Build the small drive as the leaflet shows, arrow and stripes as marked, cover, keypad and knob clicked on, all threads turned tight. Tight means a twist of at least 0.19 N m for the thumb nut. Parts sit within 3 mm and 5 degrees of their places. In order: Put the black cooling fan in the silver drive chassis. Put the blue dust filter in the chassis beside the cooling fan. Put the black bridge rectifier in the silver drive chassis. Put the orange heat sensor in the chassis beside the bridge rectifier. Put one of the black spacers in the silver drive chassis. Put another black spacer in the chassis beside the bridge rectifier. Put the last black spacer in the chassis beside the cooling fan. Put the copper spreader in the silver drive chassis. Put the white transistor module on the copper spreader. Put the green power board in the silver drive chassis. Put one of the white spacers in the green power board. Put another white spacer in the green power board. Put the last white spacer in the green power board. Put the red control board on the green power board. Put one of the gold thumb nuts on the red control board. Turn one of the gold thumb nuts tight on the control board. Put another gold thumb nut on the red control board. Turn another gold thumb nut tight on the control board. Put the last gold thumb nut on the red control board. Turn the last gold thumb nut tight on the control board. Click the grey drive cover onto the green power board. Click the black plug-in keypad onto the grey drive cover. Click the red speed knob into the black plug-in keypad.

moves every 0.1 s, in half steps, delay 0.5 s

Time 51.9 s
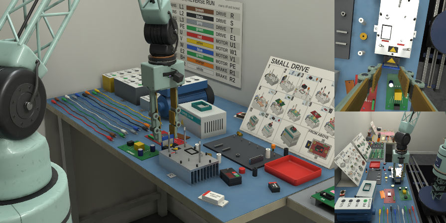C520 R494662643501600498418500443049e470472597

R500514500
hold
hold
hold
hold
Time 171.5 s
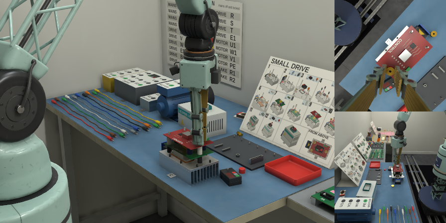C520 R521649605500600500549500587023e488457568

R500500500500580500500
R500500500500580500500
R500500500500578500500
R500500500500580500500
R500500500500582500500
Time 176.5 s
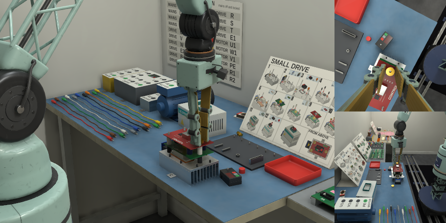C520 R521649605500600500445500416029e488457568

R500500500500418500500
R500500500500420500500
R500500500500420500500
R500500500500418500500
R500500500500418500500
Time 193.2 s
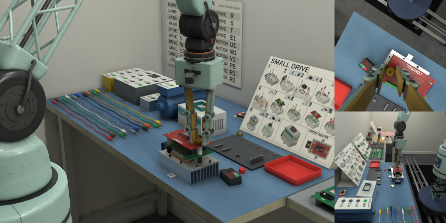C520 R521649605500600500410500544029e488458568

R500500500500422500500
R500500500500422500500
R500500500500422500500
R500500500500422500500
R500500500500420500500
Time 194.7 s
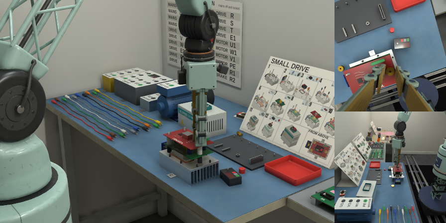C520 R521649605500600500527500404029e488458568

R500500500500418500500
R500500500500420500500
R500500500500422500500
R500500500499430498500
R500500500499458498500
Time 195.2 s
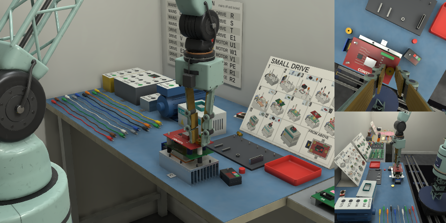C520 R521649605500600500583500444029e488458568

R500498500500486500486
hold
R500500500
hold
hold
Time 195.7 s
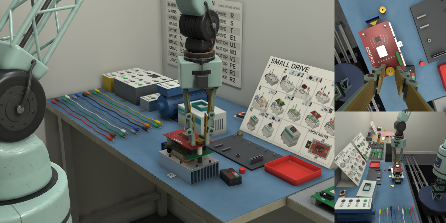C520 R521649605500600500599500515029e488458568

hold
R500502500500508500490
R500502500500538500500
R500502500500568500500
R501502502500582500500
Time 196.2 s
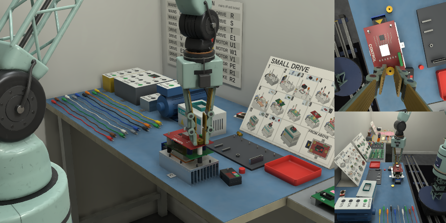C520 R521649605500600500598500522022e488457568

R501502502500582500500
R501502502500582500500
R501502502500582500500
R501502502500582500500
R501502502500582500500
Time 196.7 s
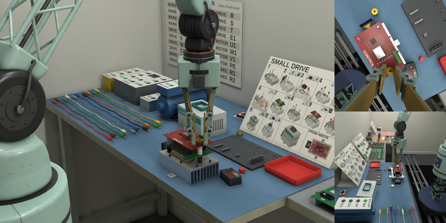C520 R521649605500600500598500479022e488457568

R501502502500582500500
R503502500500582500500
R503502500500582500500
R503502500500582500500
R502502499500584500500
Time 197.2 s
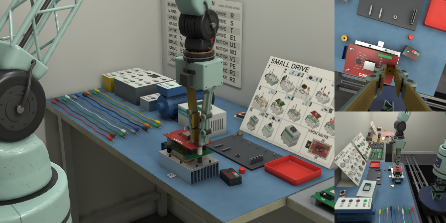C520 R521649605500600500561500421022e488457568

R502502499500584500500
R502502499500582500500
R502502499500582500500
R502502499500582500500
R502502499500584500500
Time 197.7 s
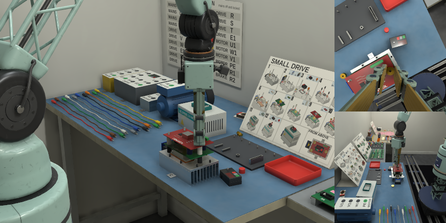C520 R521649605500600500487500401022e488458568

R502502499500584500500
R500502497500582500500
R500502497500572500500
R500502497500544500500
hold
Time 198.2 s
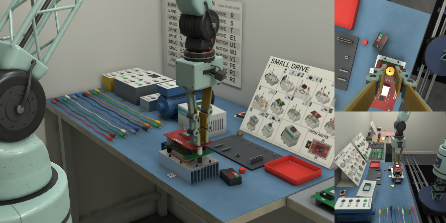C520 R521649605500600500422500438022e488458568

R500502500
hold
R500502500499514498500
R500502500499544498500
R500502500500570500500
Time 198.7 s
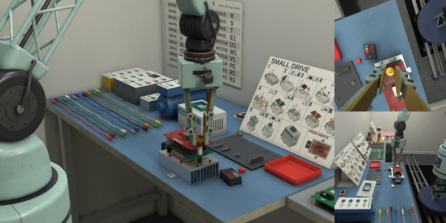C520 R521649605500600501401500488023e488457568

R500502500500582503500
R500502500500572500500
R500500500499540498500
R500500500500512500490
R500500500501502502490
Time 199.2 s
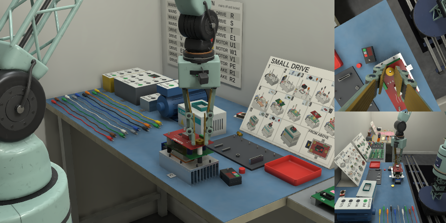C520 R521649605500600500401500517024e488457568

R500500500502500499490
hold
R500500500500500500500
hold
hold
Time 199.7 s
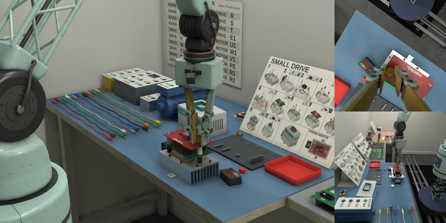C520 R521650605500600500413500549022e488458568

R501500502500500500510
R500500500500500500508
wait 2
R501492502
R500466503
R495448512500496500500
R487462531500492500500
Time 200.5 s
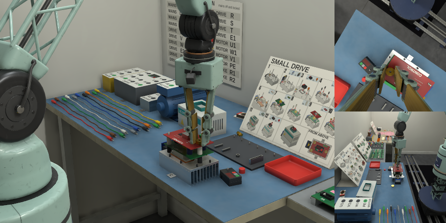C520 R521650605500600500413500549030e488458568

R480488555498486501510
R469498582498478501500
R460496603500474500500
R454498615500472500500
R455506619501470502500
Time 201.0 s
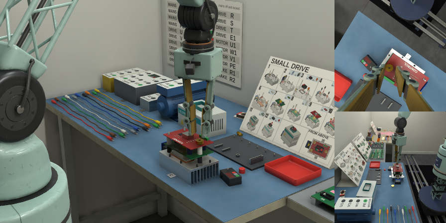C520 R520641608501600501411500546030e483453565

R456522616503470500500
R460544605504472502500
R468570581504480502500
R480590555506486501500
R487598529506492501500
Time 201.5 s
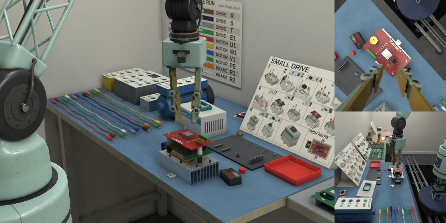C520 R510641632500600499404501526040e475457577

R496592511
R500570500
R500546497
R500520497
hold
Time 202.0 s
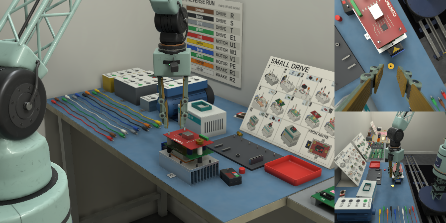C520 R501657654500600498400500506040e472472597

hold
R500500500
R500506500
R500516500
R502526499
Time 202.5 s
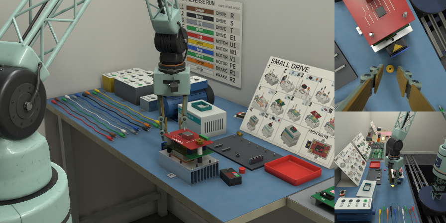C520 R501671655500600500400500506040e475483605

R502530499
R501524502
R500514503
R500506500
hold
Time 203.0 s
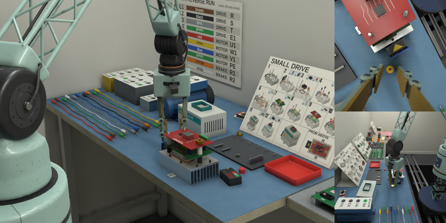C520 R501673655500600500400500506040e476484605

R500500500500498500475
R500500500
R500500500500500500500
hold
hold
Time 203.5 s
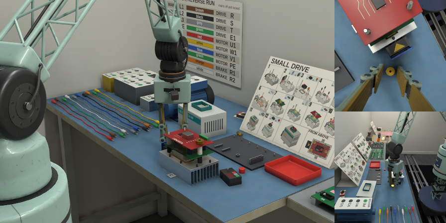C520 R501678655500600500400500506040e477488608

hold
hold
hold
R500460500
R499420498
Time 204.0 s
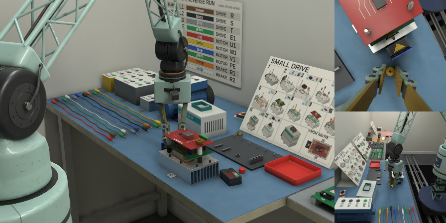C520 R501678655500600500400500506024e477488608

R498398488500502500500
R498404478
R494404458497504503500
R492404439497508503500
R489420421498510501500
R488440412497512503500
R488472416496510501500
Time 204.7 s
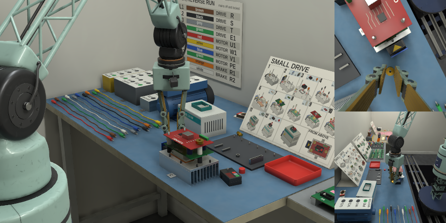C520 R501664654501600501400501506024e473477601

R491504429494508502500
R492528452496506501500
R496536470496504501500
R499526486
hold
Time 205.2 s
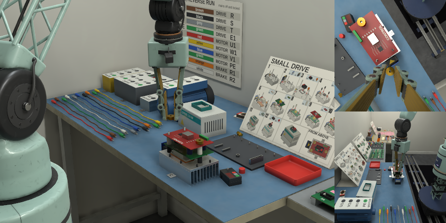C520 R499641637501600503401500514024e468456581

R500500500
hold
hold
hold
R500502500
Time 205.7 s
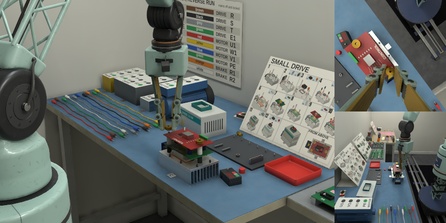C520 R498646625500600500402500519024e470456579

R500506500
R500508500
R499508498
R499510498
R500510500
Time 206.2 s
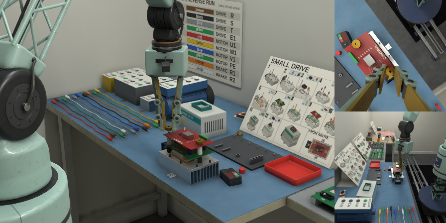C520 R498646625500600500402500519024e470456579

hold
hold
R500502500500500500510
R500502500500500500505
hold
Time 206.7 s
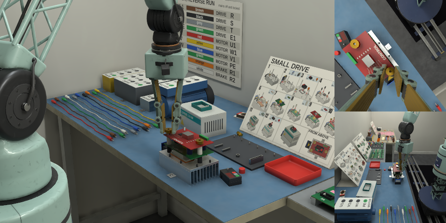C520 R498649625500600500402500519024e471458581

hold
R500500500500496500500
R500498500500468500500
R500498500500436500500
R500498500500422500500
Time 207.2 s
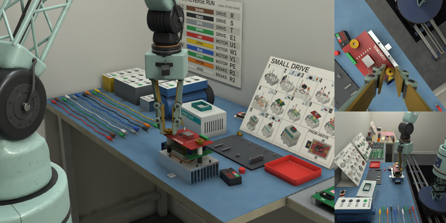C520 R498649625500600500402500519029e471458581

R500500500500420500500
R500500500500422500500
R500500500500422500500
R500500500500422500500
R500500500500420500500
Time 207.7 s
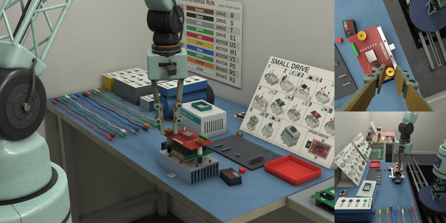C520 R497649625500600500401500486029e471458581

R500500500500420500500
R500500500500420500500
R500500500500418500500
R500500500500418500500
R500500500500418500500
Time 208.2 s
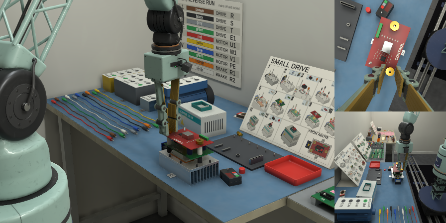C520 R497649625500600500444500417029e471458581

R500500500500418500500
R500500500500418500500
R500500500500420500500
R500500500500420500500
R500500500500418500500
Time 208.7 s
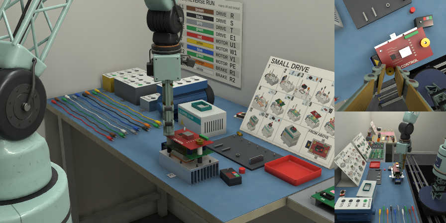C520 R497649625500600500518500402029e471458581

R500500500500418500500
R500500500500418500500
R500500500500420500500
R500500500500422500500
R500500500500422500500
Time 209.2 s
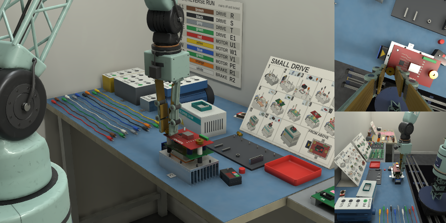C520 R497649625500600500578500437029e471458581

R500500500500422500500
R500500500500420500500
R500500500500420500500
R500500500500422500500
R500500500500422500500
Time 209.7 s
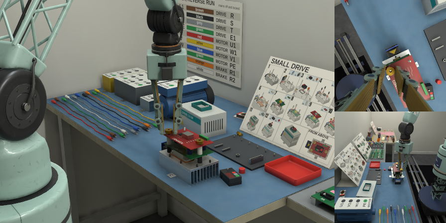C520 R497649625500600500600500509029e471458581

R501500502500422500500
R501500502500422500500
R500500500500422500500
R499500498502422499500
R500500500502422499500
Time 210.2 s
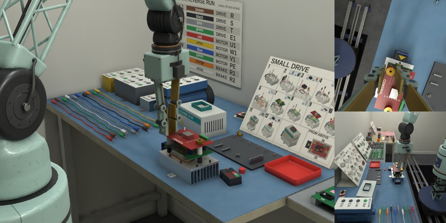C520 R497649625500600500566500575029e471458581

R500500500500422500500
R500500500498422501500
R500500500500428500500
R500500500500458500500
R500500500500488500486
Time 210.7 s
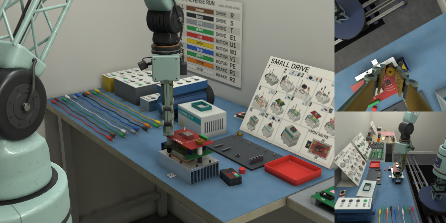C520 R497649625500600500497500600029e471458581

hold
hold
hold
hold
hold
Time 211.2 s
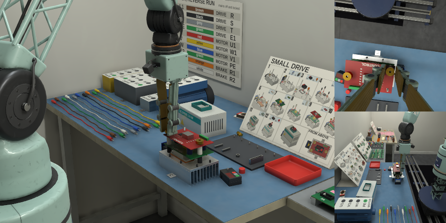C520 R497649625500600500444500583029e471458581

R500500500500508500500
R500500500500536500500
R500500500500564500500
R500500500500576500500
R500500500500578500500
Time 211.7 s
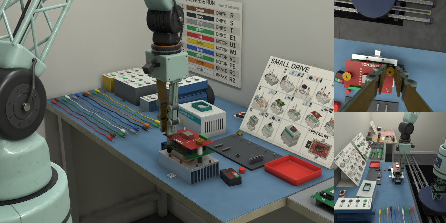C520 R497649625500600500444500583024e471458581

R500500500500578500500
R500500500500578500500
R502500499500578500500
R502500499500578500500
R500500500500580500500
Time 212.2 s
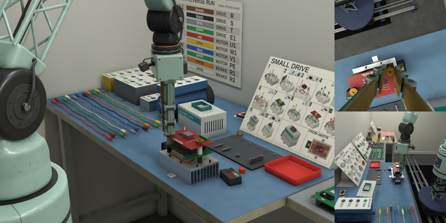C520 R497649625500600500497500600024e471458581

R500500500500582500500
R500500500500582500500
R502500499500580500500
R500500497500580500500
R500500497500582500500
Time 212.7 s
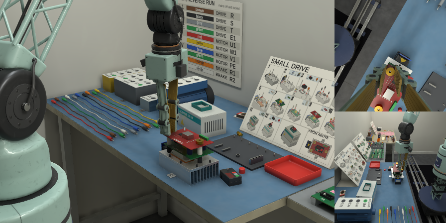C520 R497649625500600500560500580024e471458581

R499500498497582500500
R499500498498580501500
R499500498500580500500
R500500497500582500500
R499500498498582501500
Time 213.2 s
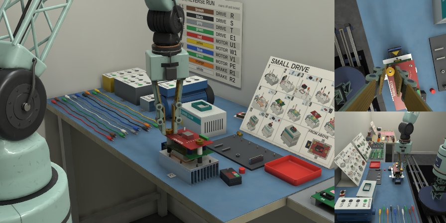C520 R497649625500600501600500506024e471458581

R499500498498582501500
R499500498500580500500
R499500498500580500500
R499500498500582500500
R499500498500582500500
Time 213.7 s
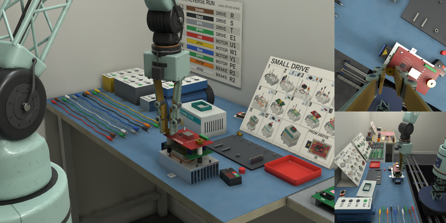C520 R498649625500600500575500434024e471458581

R499500498498582501500
R499500498498580501500
R499500498500580500500
R499500498500582500500
R499500498500582500500
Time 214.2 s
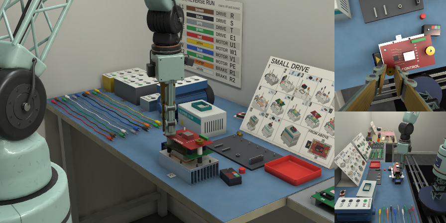C520 R498649625500600500515500401024e471458581

R500500500501582502500
R500500500500580500500
R500500500500580500500
R500500500500580500500
R500500500501582502500
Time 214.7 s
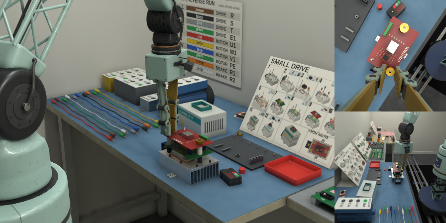C520 R498649625500600500441500419024e471458581

R500500500500580500500
R500500500498578501500
R500500500500566500500
R500500500500536500500
hold
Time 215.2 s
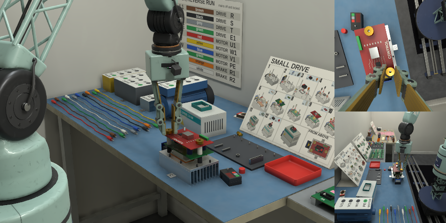C520 R498649625500600501401500484024e471458581

R500500500500500500500
hold
hold
R500500500500500500510
R500500500500500500505
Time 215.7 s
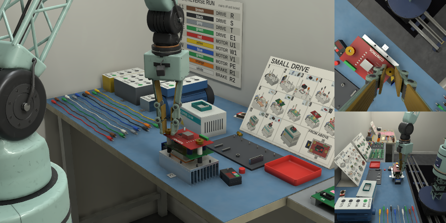C520 R498649625500600500407500537024e471458581

hold
hold
hold
hold
R500500500500488500500
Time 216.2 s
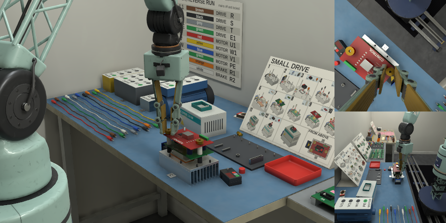C520 R497649625500600500407500537026e471458581

R500500500500456500500
R500500500500430500500
R500500500500422500500
R500500500500422500500
R500500500500422500500
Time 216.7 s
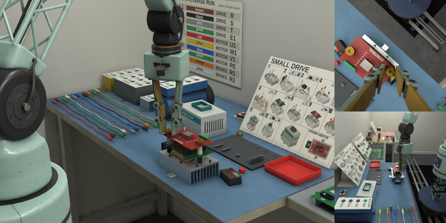C520 R497649625500600500407500536029e471458581

R500500500500420500500
R500500500500422500500
R500500500500422500500
R500500500500422500500
R500500500500422500500
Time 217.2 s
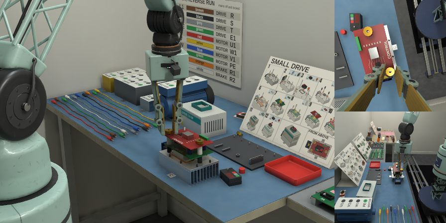C520 R497649625500600500404500471029e471458581

R500500500500420500500
R500500500500418500500
R500500500500418500500
R500500500500418500500
R500500500500418500500
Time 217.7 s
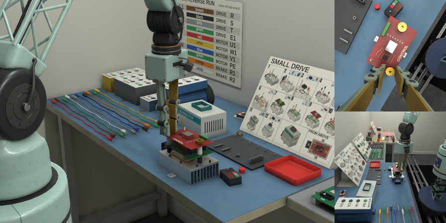C520 R497649625500600500450500413029e471458581

R500500500500420500500
R500500500500420500500
R500500500500418500500
R500500500500418500500
R500500500500418500500
